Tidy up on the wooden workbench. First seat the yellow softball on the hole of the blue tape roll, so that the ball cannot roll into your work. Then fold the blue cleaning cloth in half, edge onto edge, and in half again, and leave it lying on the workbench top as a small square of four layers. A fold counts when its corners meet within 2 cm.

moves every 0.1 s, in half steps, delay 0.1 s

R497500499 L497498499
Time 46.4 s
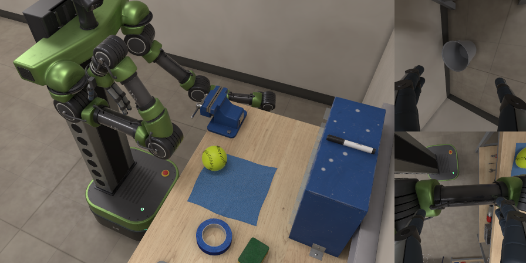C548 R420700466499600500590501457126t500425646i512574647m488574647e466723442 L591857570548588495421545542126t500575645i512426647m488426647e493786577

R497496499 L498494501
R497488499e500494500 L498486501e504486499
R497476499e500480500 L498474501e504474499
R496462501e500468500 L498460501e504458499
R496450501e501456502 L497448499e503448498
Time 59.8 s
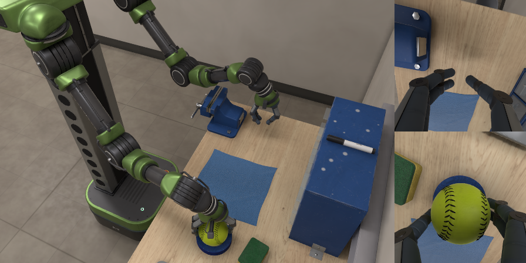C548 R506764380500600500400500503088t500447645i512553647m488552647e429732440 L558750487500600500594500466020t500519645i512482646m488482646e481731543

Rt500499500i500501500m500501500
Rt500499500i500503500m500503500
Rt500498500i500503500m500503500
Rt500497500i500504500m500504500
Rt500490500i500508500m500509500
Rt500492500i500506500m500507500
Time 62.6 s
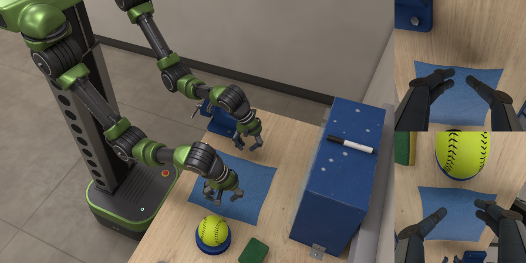C548 R514752404498599512402496520047t500469645i512532647m488534647e435733447 L539759460499600500592501460020t500519645i512482646m488482646e472729532

R510586536500502500500t500505500i500490500m500487500 L479558473
R505580525t500505500i500495500m500494500 L485554481
R503566515t500501500i500499500 L489546488
R500552507t500508498i500495498m500495498 L495536493
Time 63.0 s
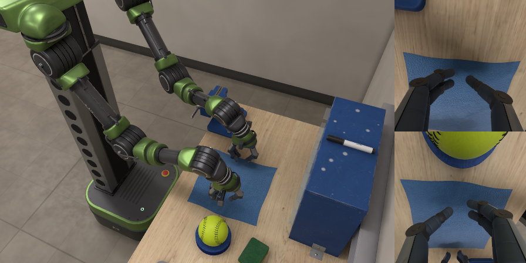C548 R517767411498599513402495521024t500479645i512520647m488521647e432738453 L535769454499600501591501459020t500519645i512482646m488482646e469729530

R501530504t500501500i500499500m500498500 L496522498
R498514504t500507498i500494498m500494498 L498510501
R498504504t500498501i500500501m500500501
hold
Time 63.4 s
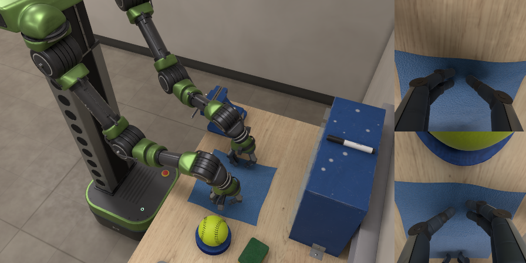C548 R517773411498599513402495521017t500483645i512517646m488518646e431739454 L535773453499600500591501459020t500519645i512482646m488482646e469730530

Ri500502501 L499498503
hold
hold
R498502501 L500502500
L500504500
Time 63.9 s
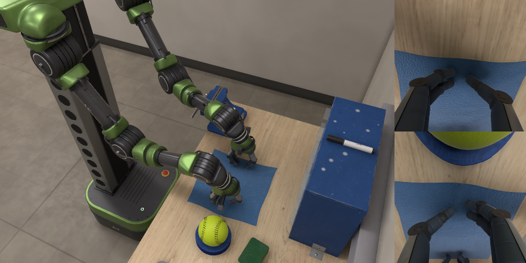C548 R517773411498599513402495521020t500481645i512518647m488518647e431739454 L535773453500600500591501459020t500519645i512482646m488482646e469730530

R498502501 L500506500
R499502503 L501506502
L499506503
R499502503
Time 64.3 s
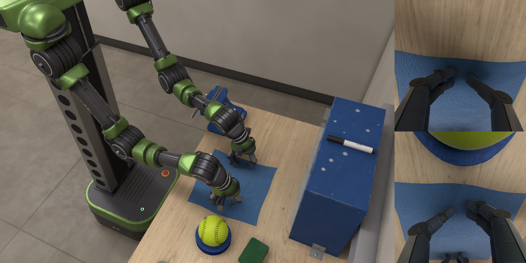C548 R517773411498599513402495521020t500481645i512518647m488518647e431739454 L535774452500600500591500459019t500518645i512482646m488482646e469729530

hold
Rt500505500i500495500m500494500 Lt500496500i500504500m500504500
hold
R499500503t500505500i500495500m500494500 Li500504500m500504500
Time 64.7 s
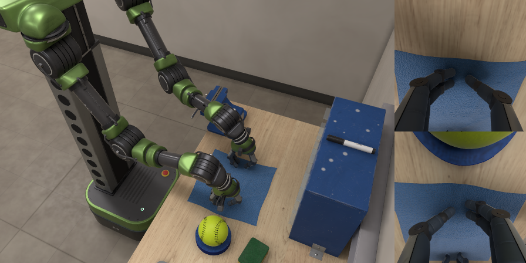C548 R517774411498599513402495521013t500484646i512515647m488514647e431739454 L535774452500600500591500459014t500516645i512484646m488484646e469729530

R499500503t500505500i500495500m500494500 Lt500496500i500504500m500504500
R499502503t500505500i500495500m500494500 Li500504500m500504500
Rt500505500i500495500m500494499 Lt500496500i500504500m500504500
R499504503t500505500i500494500m500493499 Li500504500m500504500
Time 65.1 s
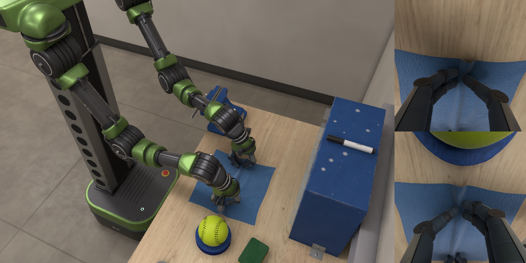C548 R517774411498599513402495521002t500490646i512510647m488508647e431739454 L535774452500600500591500459006t500512645i512489646m488489646e469729530

Rt500505500i500494500m500494500 Lt500497501i500504501m500504501
Rt500505500i500494500m500495500 Lt500497501i500504501m500504501
Rt500506500i500494500m500495500 Lt500496500i500504500m500505500
Ri500493499m500496499 Lt500495500i500506500m500506500
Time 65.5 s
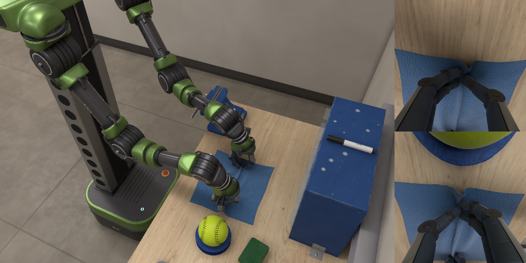C548 R517774411498599512402495521000t500494647i512507648m488503648e431739454 L535774452500600500591500459000t500508646i512493647m488493647e469729530

Rt500508496i500492497m500493497 Lt500495500i500506500m500506500
Rt500521488i500482491m500482491 Lt500500499i500506500m500506500
R499504503t500531478i500473484m500474484 Lt500486493i500512494m500512494
Rt500533476i500471483m500472482 Lt500473484i500521488m500521488
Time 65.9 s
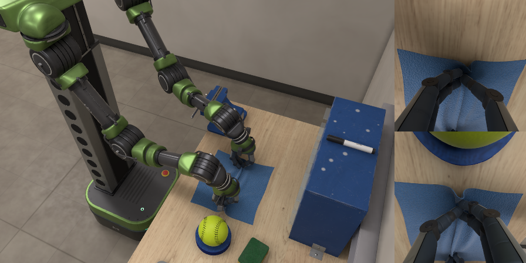C548 R517774411498599512402495521000t500499644i512503646m488500647e431739454 L535774452500600500591500459000t500509646i512496648m488497647e469729530

Rt500529478m500474483 L501506504t500464476i500527483m500527483
R498504501t500528479
Ri500477486 Lt500466477m500526484
L499504506
hold
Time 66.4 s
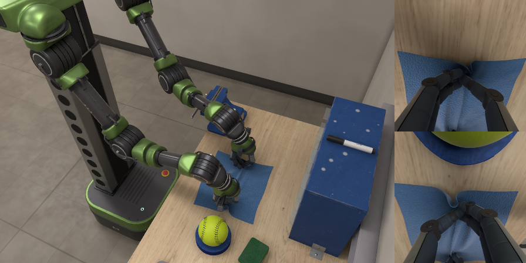C548 R517774411498599513402496521000t500500644i512500645m488500646e431739454 L535774452500600500591500459000t500507645i512496647m488497647e469729530

hold
R499506503 L499506506
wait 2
R501482502499500498500 L502484503
R504458499498500497500 L506460501
R509428496497500492500 L511428498
R515406494496500491500t500524484i500482489m500479487 L517404496
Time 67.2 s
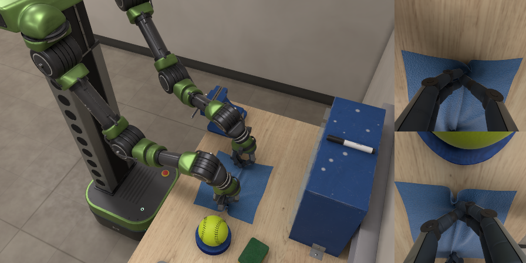C548 R518770411500599512402497521000t500500643i512500645m488500646e431738454 L536769452500600500591501459000t500507645i512496647m488497647e470728529

R520394491497500492500t500519489i500486492m500483491 L522394493
R528392488498500494500t500513493i500490495m500487494 L529390490
R534396486498500497500i500491495m500488494 L536396485
R539404486t500513493 L539404483
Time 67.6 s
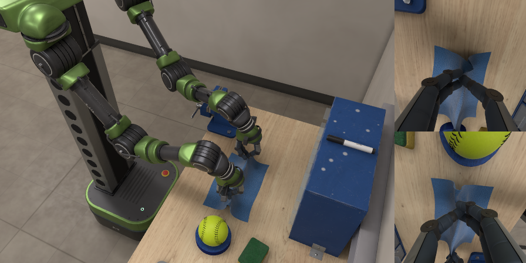C548 R522753409504599511402501521000t500500644i512501646m488500647e437733450 L540753450500600500591500459000t500507645i512496647m488498647e475720524

R537416487 L536416485
R529432490 L529432490
R518456495 L517456496
L507476500
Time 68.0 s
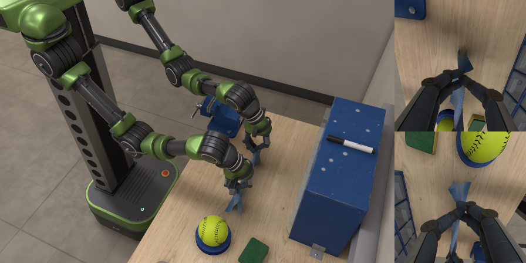C548 R527742406504599510402502521000t500500644i512501646m488500647e443725447 L546741447499600500591501459000t500507645i512496647m488498647e479711520

hold
hold
L499498503
hold
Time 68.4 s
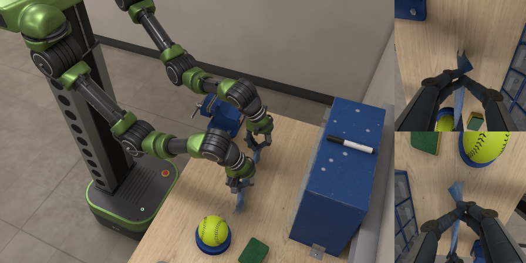C548 R528741406504599510402502521000t500500644i512501646m488500647e443725447 L546740447499600500591501459000t500507645i512496647m488498647e480710520

hold
hold
hold
hold
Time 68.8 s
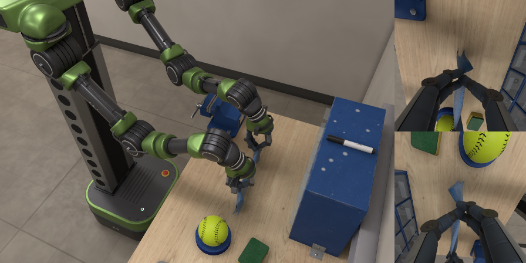C548 R528741406504599510402502521000t500500644i512501646m488500647e443725447 L546740447500600500591501459000t500507645i512496647m488498647e480710520

hold
R477508513496500491500 L477510513496500491500
R453520523492500481500 L453522523492500481500
R429534534487500470500 L429536534487500470500
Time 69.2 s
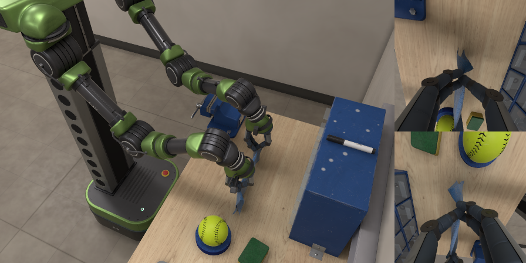C548 R526742407508599509402506521000t500500644i512501646m488500647e440729448 L544742448503600499591497459000t500507645i512496647m488498647e477716522

R418540539482500464500t500515492i500488494m500486493 L417542538482500464500
R415548542482500459500 L415548542482500459500
R416554540481500458500t500518489i500486492m500484491 L416556540481500458500
R419562538481500458500t500521487i500483491m500481489 L421564540481500458500
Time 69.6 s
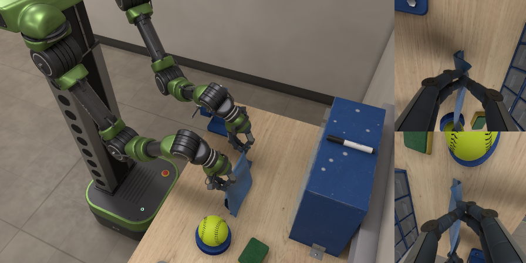C548 R513750413529596499406528519000t500500644i512501646m488500647e420746459 L531749453524596489588473461000t500506645i512496647m488497647e461736534

R422568539482500459500t500520488i500484491 L422570539482500459500
R422572539482500459500t500514492i500488494m500486493 L422574539482500459500
R422572539483500461500t500512493i500490495m500488494 L422574539483500461500
R421572537482500464500t500514492i500488494m500487493 L419572538481500462500
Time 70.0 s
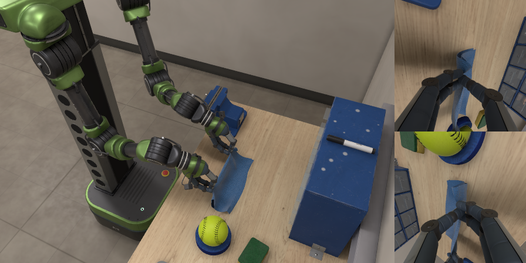C548 R501761418550586490415551515000t500500644i512501646m488500647e396757475 L519760459545587480579450465000t500505645i512496647m488497647e446750550

R421568537483500465500t500513493i500489494m500487493 L421568537483500465500
R431558533488502472500 L429560534488502472500
R440546526491502480500 L442546528491502480500
R461528517494502487500t500516491i500487493m500485492 L462528519494500487500
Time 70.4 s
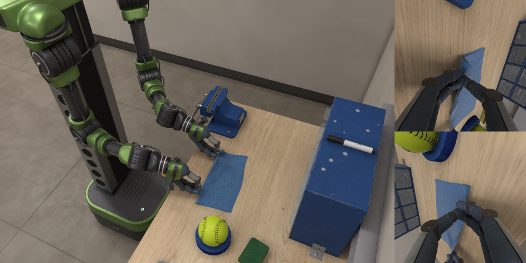C548 R490770424563576484425565511000t500500644i512501646m488500647e378758490 L508770464559576473569435469000t500505645i512496647m488497647e437756565

Rt500519488i500484491m500482490 Lt500468478
Rt500522485i500482489m500480488
Rt500495502i500503501m500504500
Rt500494502
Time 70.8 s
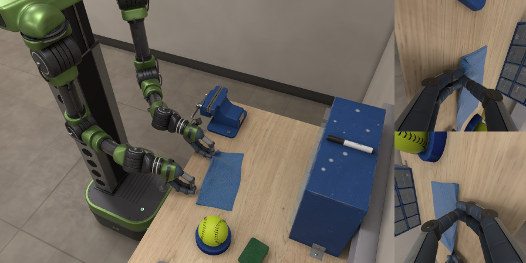C548 R488772424565574482427567510000t500500644i512501646m488501647e375758493 L506772465561574473568433470000t500505645i512496647m488497647e435757567

hold
Rt500496501i500502500m500502500
Rt500500499i500499499m500499499
Rt500501499i500498499m500498499
Rt500501499i500498499m500498499
Rt500497501i500501500m500501500
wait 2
Rt500498500
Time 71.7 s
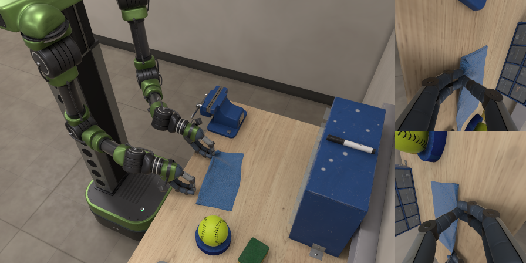C548 R488772424565574482427567510000t500497643i512503646m488503646e375758493 L506772465561574473568433470000t500505645i512496647m488497647e435757567

R499494503 Lt500469478m500526484
R503470505t500493501i500506501m500507501 Lt500477485i500518489m500517489
R509444506499496503500t500484502i500515501m500516501 Lt500496496i500501496m500501496
R521432510497486509500t500478502i500521501m500521501 Lt500510500i500490499m500489499
R530440511494474516500 L497498502t500513502i500488500m500488501
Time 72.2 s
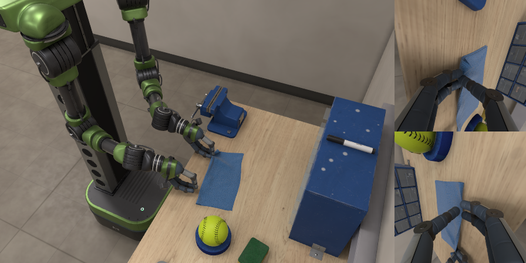C548 R489767425565574483426567509007t500487645i512512647m488512647e376758492 L506772465561574473568433470000t500505644i512494646m488495646e435757567

R533462513491464523500i500509500 L483490507t500513502i500489501m500488501
R533480513492460527500t500498500i500503500m500503500 L469478511t500505501i500495501m500494501
R533492513490456528500 L470450516502500503500m500499500
R533496513490456528500i500499500m500499500 L486424519503498508500t500504500i500495500m500495500
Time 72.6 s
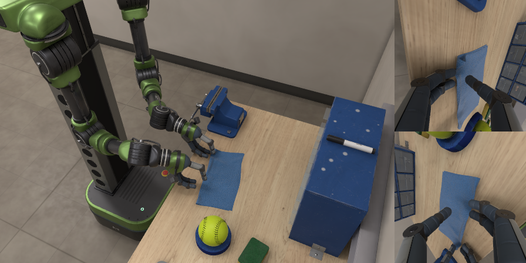C548 R494762427558581491418557492031t500475645i512523647m488524647e385759484 L503770466561574473568433470017t500518645i512484647m488483646e435757568

R535498515490456528500 L521410524505496518500t500513500i500487500m500487500
R535500515490456528500 L554412529509494528500t500520500i500479500m500479500
R536500514490456528500 L577418535512494535500t500517500
R536500514490456528500t500501501i500499500m500499500 L586422538514494539500
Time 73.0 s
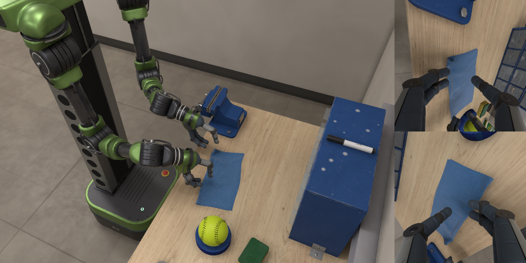C548 R500762429544590500415541466030t500476645i512523647m488523647e400756472 L508756470552583478577444470052t500535646i512466647m488466647e439755562

R535500515490456528500 L589422538514494539500
R536500517490456528500 L589424541514494539500
R535500515490458528500 L589430545514494539500
R536498517490458528500 L588438551514494539500
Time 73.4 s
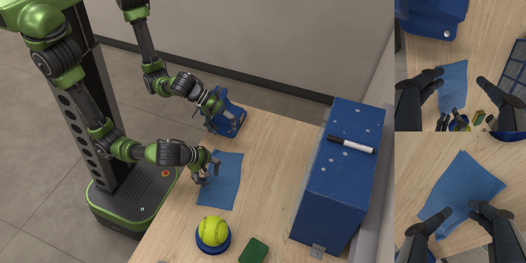C548 R505763431531595504420528447028t500477646i512522647m488522647e409753466 L520746475536592485587461469060t500539646i512462647m488462646e448751553

R536498517490458528500 L588450558514496539500
R537500518490456528500 L587462567516496538500
R534502518489456527500 L581474568515498536500
R532504519491456526500 L571482568514498531500
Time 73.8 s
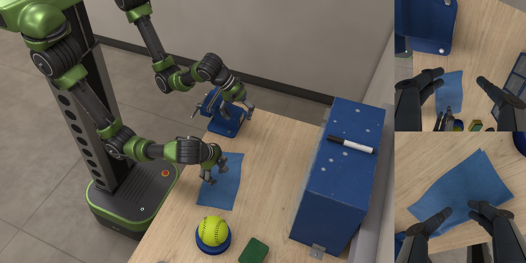C548 R511763434512599503434511426028t500477646i512522647m488522647e425744460 L536738486513599495594486469060t500539646i512462647m488462646e467740544

R529512521491454523500 L556488556510500525500
R526520524492452517500 L542492544508500519500
R518532526495452511500 L525494529
R512538528497454507500
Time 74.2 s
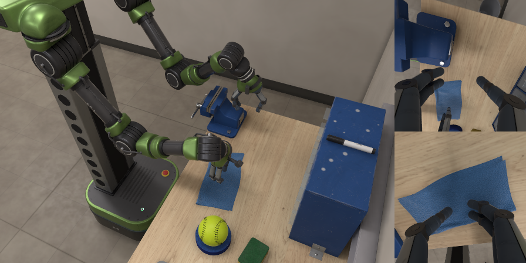C548 R515766437501600500455501411028t500477646i512522647m488522647e434738459 L544737494500600500595500468060t500539646i512462647m488462646e476735544

R507538524499460503500
R505532521500470500500 L498498501
R502520513500480500500
hold
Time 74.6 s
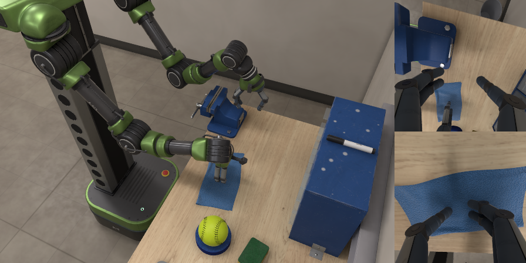C548 R516772440500600500472500404028t500477646i512522647m488522647e436737460 L544737494500600500595500468060t500539646i512462647m488462646e477735544

L498500501
hold
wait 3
R497498499
hold
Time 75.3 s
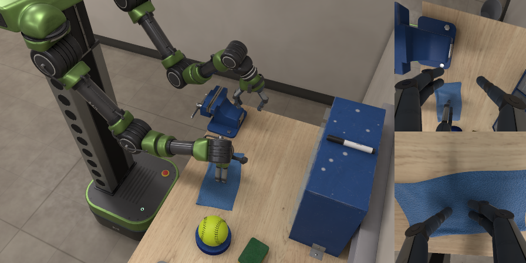C548 R517773441499600500474500403028t500477646i512522647m488522647e436737460 L544737494500600500595500469060t500539646i512462647m488462646e477735544

hold
hold
hold
R500502500
R500504500500502500500
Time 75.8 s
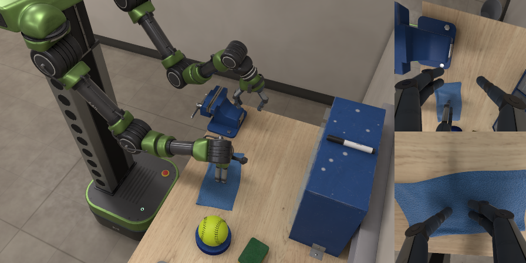C548 R516773440499600500474500403028t500477646i512522647m488522647e436737460 L544737494500600500595500468060t500539646i512462647m488462646e477735544

R500506500
R498506501
R498506501
R498506501
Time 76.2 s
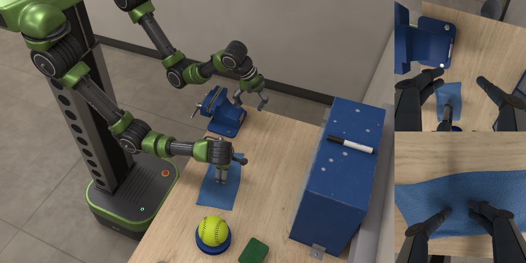C548 R517774440499600500473500404028t500477646i512522647m488522647e436737460 L544737494500600500595500469060t500539646i512462647m488462646e477735544

R498506501
Rt500505500i500496500m500496500
Rt500506500i500495500m500495500
Rt500506500i500495500m500495500
